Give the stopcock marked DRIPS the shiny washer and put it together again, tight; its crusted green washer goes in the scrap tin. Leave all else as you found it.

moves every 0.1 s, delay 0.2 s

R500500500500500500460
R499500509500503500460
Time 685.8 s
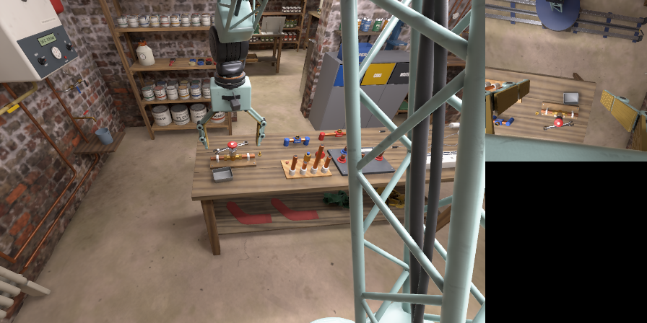C542 R487620403500600500400500491176e520458320

R498500522500508500460
R498502534500513500460
R497502542500516500460
R497503547500517500460
R497505548501517500460
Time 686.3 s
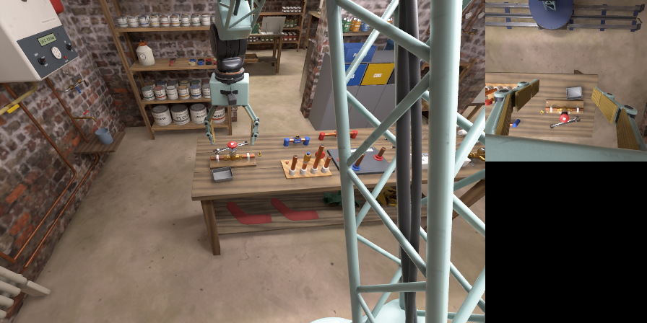C542 R486620414500600500400500506132e519461326

R497507547502517500460
R497508547502518500472
R497512547502518500500
R497515546502517500500
R497518543502517500500
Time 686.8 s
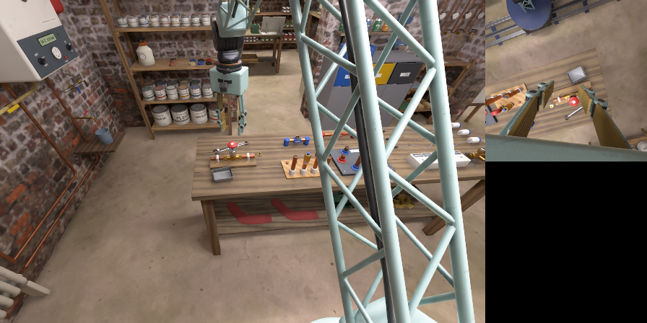C542 R485623440501600498408501539068e516474345

R497522542503517501500
R497528537503517501500
R498532533503517500500
R498538526502517500500
R499539517502516500500
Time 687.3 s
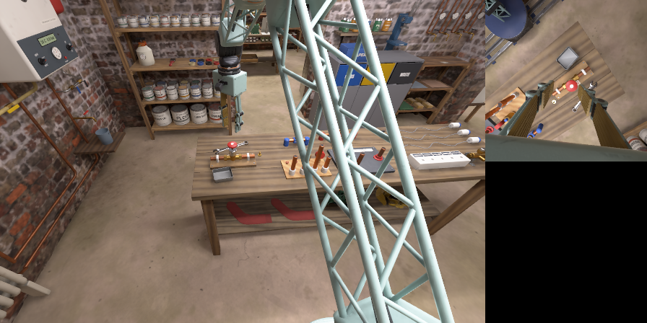C542 R483635462500600498426502567068e513491364

R500535510503513500500
R500528504503509500500
R500519501503505501500
R500513499
R500507499501500500500
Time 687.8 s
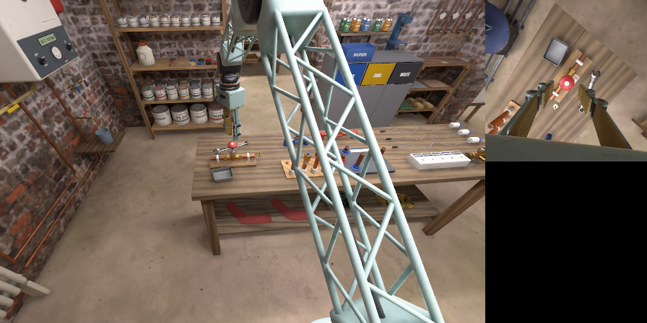C542 R483654470500600499445501583068e510505375

hold
hold
hold
R500501500
R500510500
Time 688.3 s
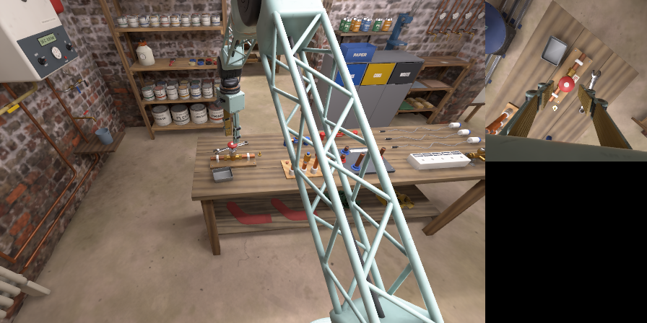C542 R483656469500600500445500583068e510506375

R500519501
R500527501
R500527500
R500521500
R500513500
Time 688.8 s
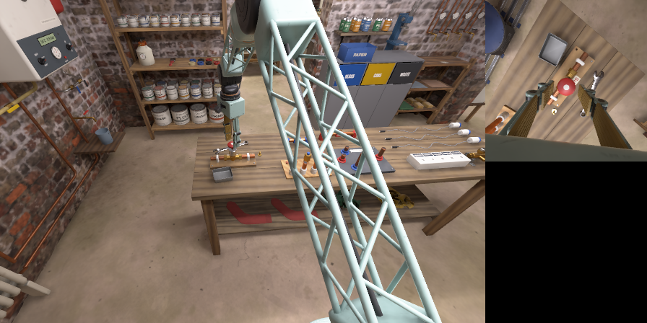C542 R483665470500600500445500583068e509510378

R500505500
hold
hold
R500500500500500500460
R500500500500500500460
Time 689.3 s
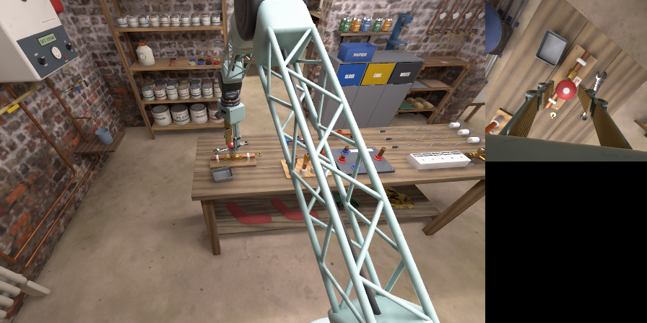C542 R483670470500600500445500583068e509513380

R500500500500500500460
R500499500500500500460
R500500500500500500490
R500500500500500500490
R500500500500500500490
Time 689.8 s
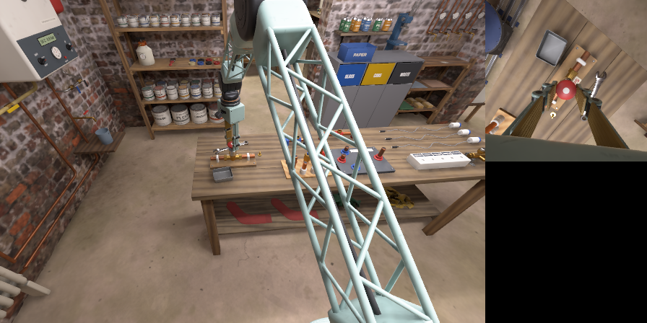C542 R483670470500600500445500583049e509513380

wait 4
R500495500
R500488499
R500480498
R501480495500501500500
R505486480499503500500
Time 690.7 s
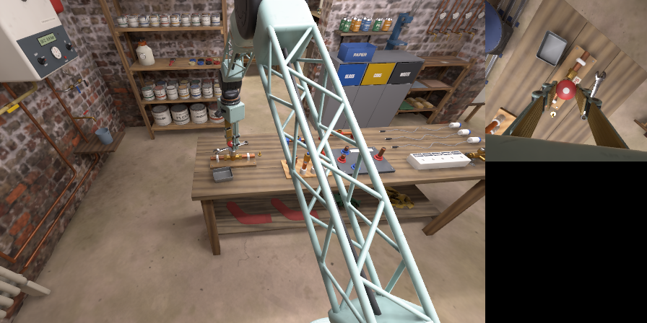C542 R483667470500600500445500583049e509512379

R510495463499503500500
R513502454500503500500
R514506450499504500500
R513513451498504499500
R512519454497504499500
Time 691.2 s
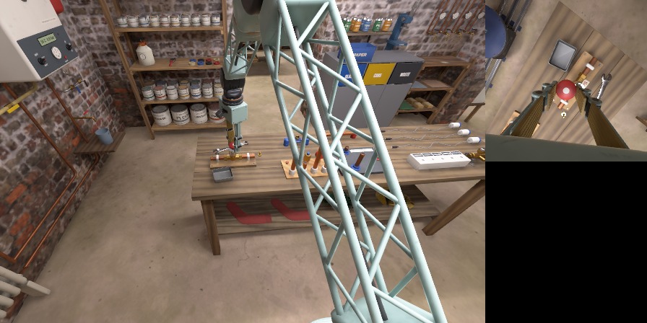C542 R487663453499600502449498586049e512496368

R511525460497504499500
R510531466497503500500
R507540474498503500500
R505545482499504500500
R502544490499504500500
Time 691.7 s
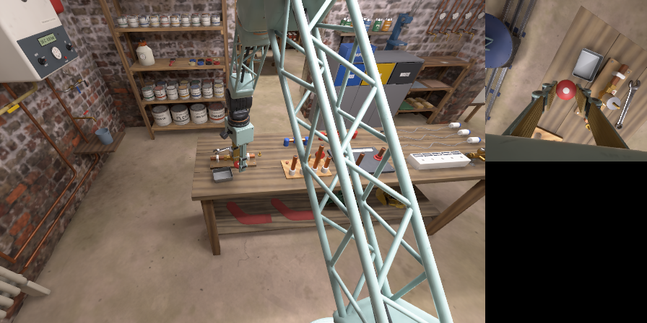C542 R493674432500600501455499589049e513493366

R501539495500503500500
R500528499
R500516500
R501506500
hold
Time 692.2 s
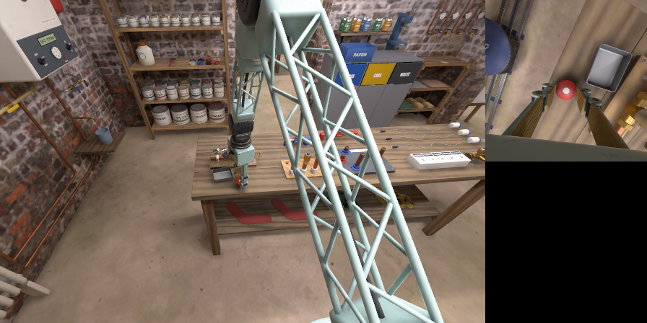C542 R494697426500600500460500592049e509507376

hold
hold
R500500500500500500518
hold
hold
hold
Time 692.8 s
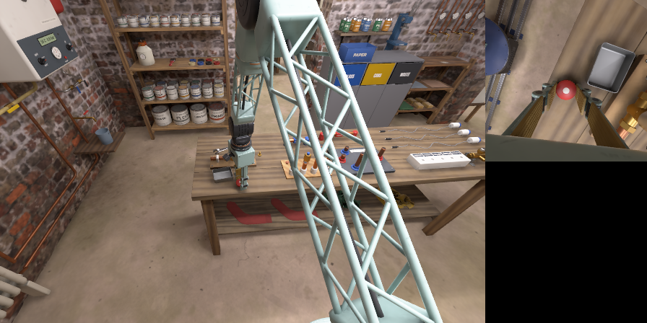C542 R494697426500600500460500592049e509507376

hold
hold
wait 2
R500486500500500500491
R500471500
R499459501
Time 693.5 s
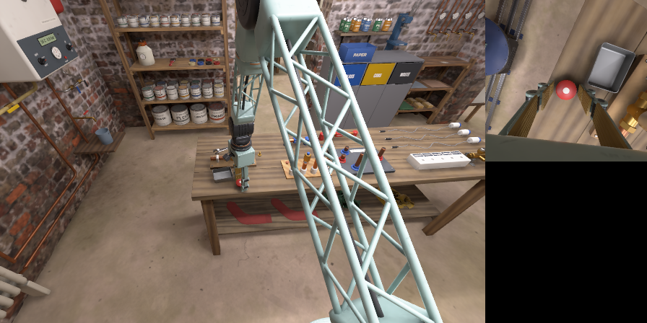C542 R494697426500600500460500592068e509507376

R498457504
R497457511
R495461520
R492470531
R490477539
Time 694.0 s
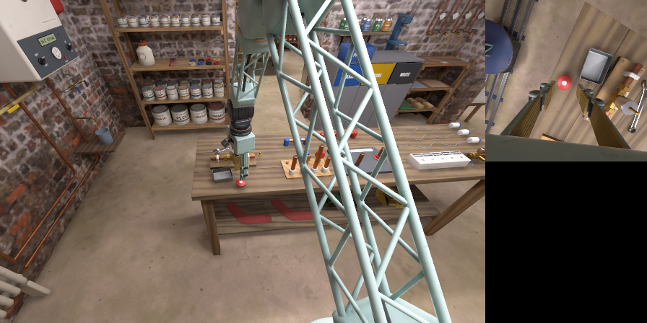C542 R493674430499600501460499592058e513492365

R488484546
R487490549
R486495551
R487500550
R489507542
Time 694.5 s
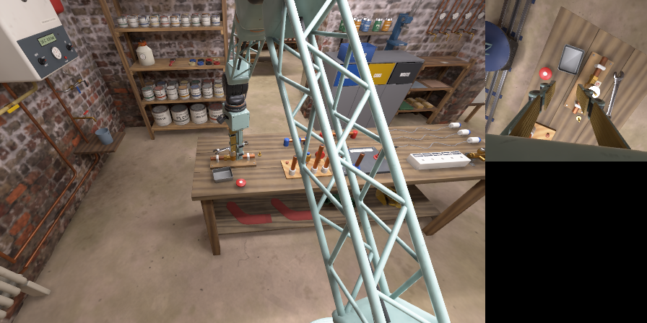C542 R488664450500600499460501592058e512498369

R491515532502500500500
R495526517
R498535506
R500532500
R500523499
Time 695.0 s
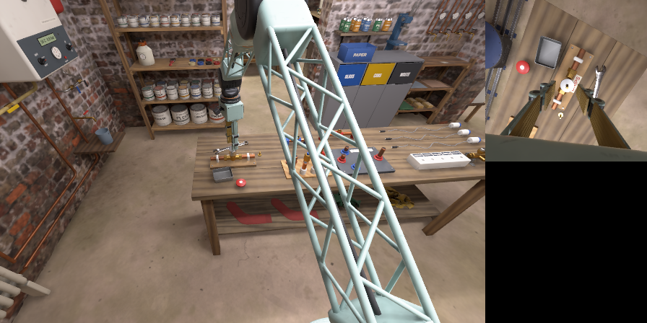C542 R483669469501600498460502592058e509514380

R500511499
hold
R500500500
R500500500500500500460
R500501500500500500460
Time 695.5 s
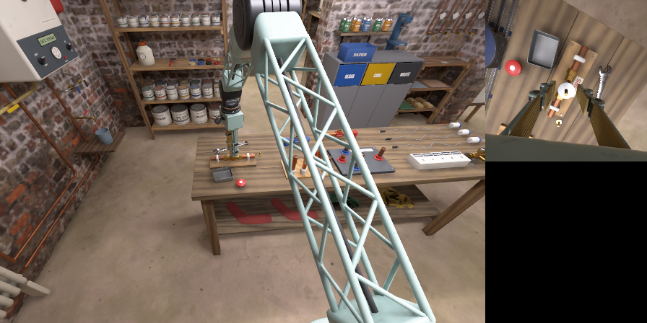C542 R483679470500600500460500592058e508518383

R500500500500500500460
R500499500500500500460
R500500500500500500460
hold
hold
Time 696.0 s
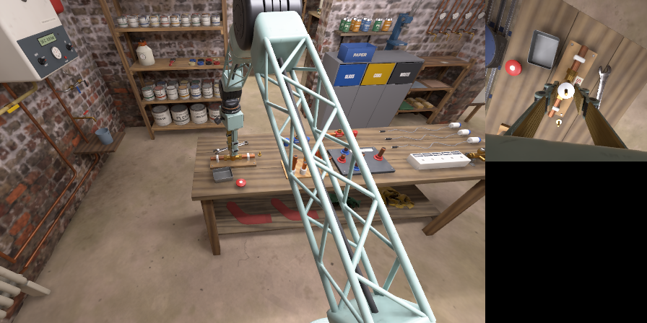C542 R483679470500600500460500592040e508518383

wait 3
R500485500
R500470500
R501459499
R503461499
R515472490
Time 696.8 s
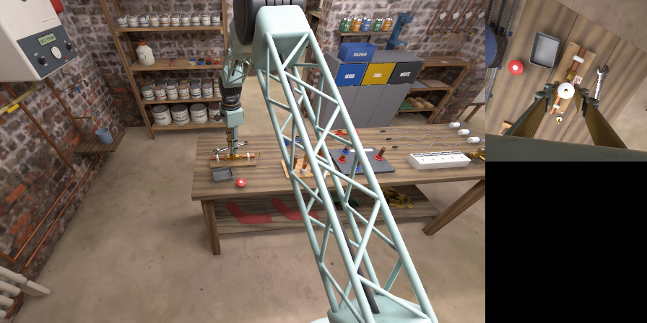C542 R483670470500600501460499592040e509512379

R529485481
R539498475
R543505472
R542513473
R538519475
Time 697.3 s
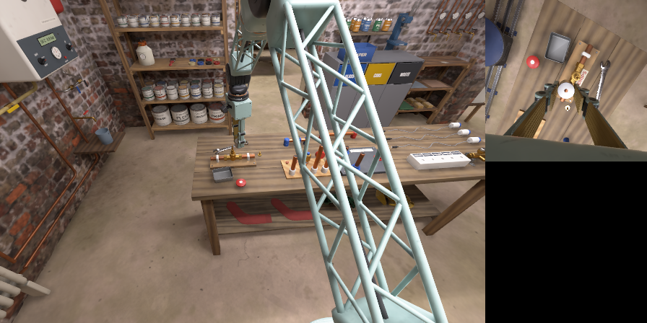C542 R494660462500600501460499592040e516501373

R532526479
R527532483
R520540488
R514545491
R508544495
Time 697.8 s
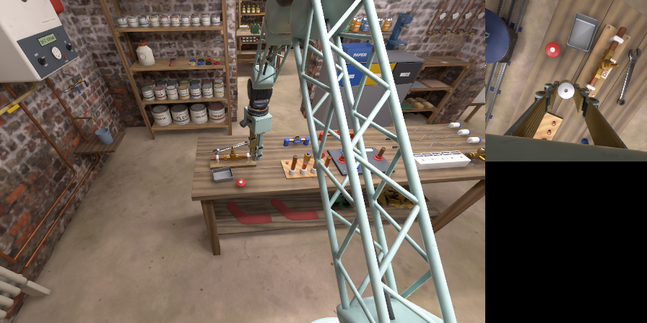C542 R515675449499600500460500592040e527501375

R503539497
R501527499
R500515500
R500505500
hold
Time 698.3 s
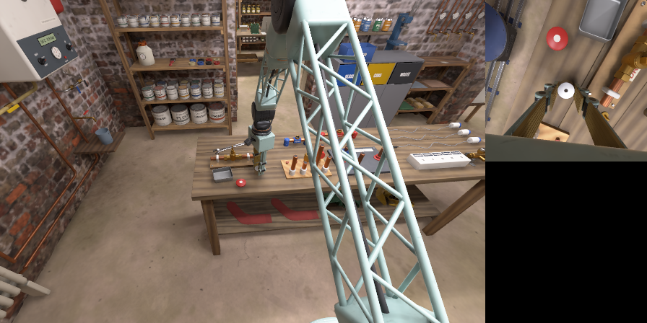C542 R518694447500600499460501592040e527511383

hold
R500500500500500500518
hold
hold
hold
hold
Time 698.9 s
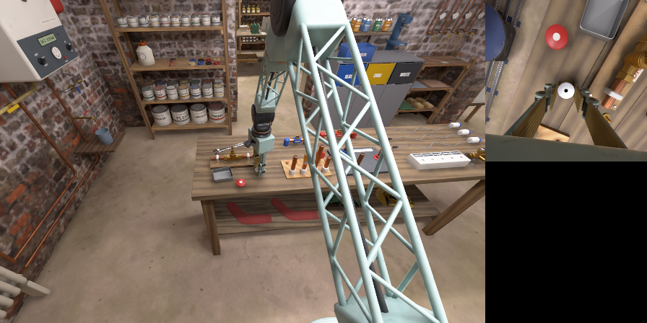C542 R518696447500600500460500592049e527512384

hold
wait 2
R500487500500500500472
R499473501
R497466504
R494469509
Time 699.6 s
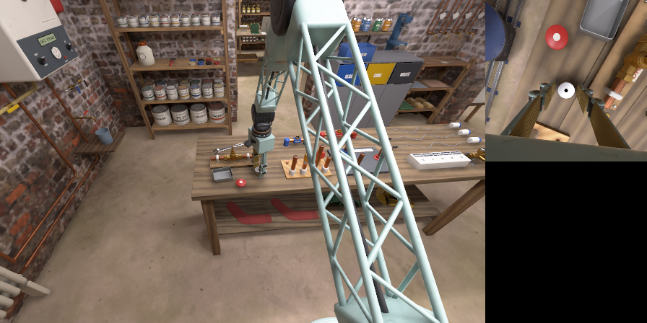C542 R518692447500600500460500592058e527508381

R487474521
R480480532
R476488540
R474492542
R473497544
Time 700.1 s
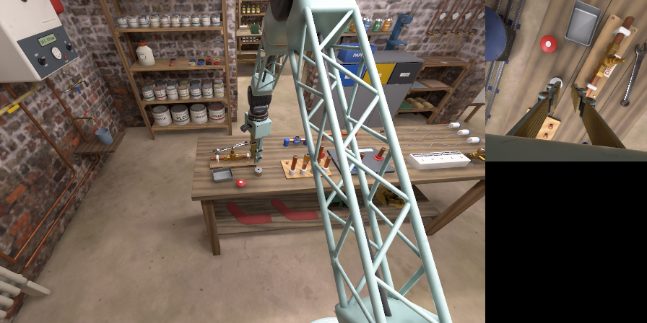C542 R511677458500600500460500592030e524507380

R473500545
R473501545
R472503545
R472506544
R473510544
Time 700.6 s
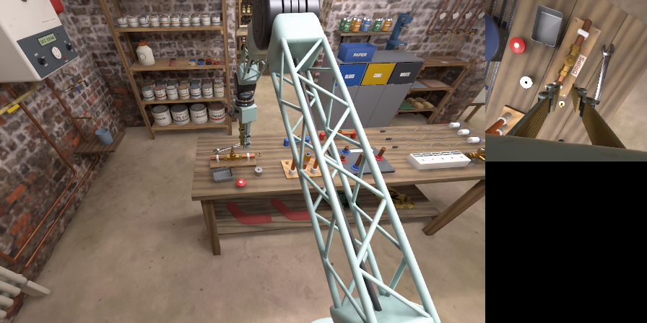C542 R496675482501600498460502592030e515526390

R476515541
R478521536
R485527524
R493529512
R499523505
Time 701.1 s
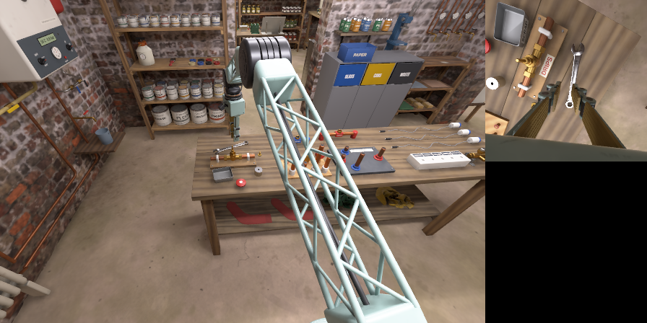C542 R483681503501600498460503592030e509554400

R500515501
R500507500
hold
hold
R500507500
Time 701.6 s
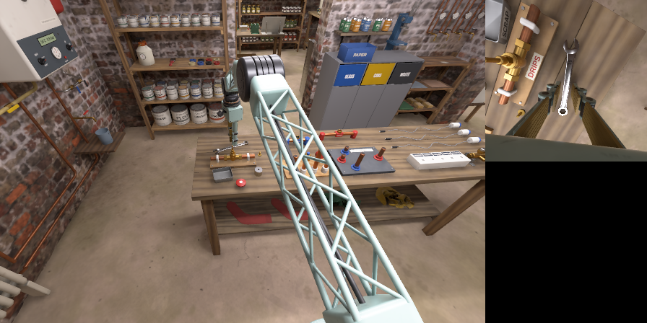C542 R482690505501600499460501592030e508557401

R500514501
R500516501
R500513500
R500510500
R500508500
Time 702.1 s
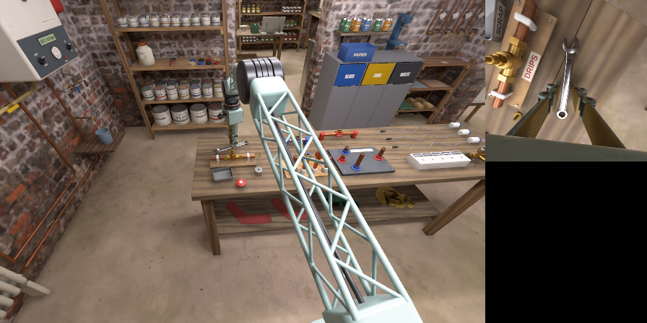C542 R482695505500600500460501592030e508561402

R500503500
hold
hold
R500500500500500500470
hold
hold
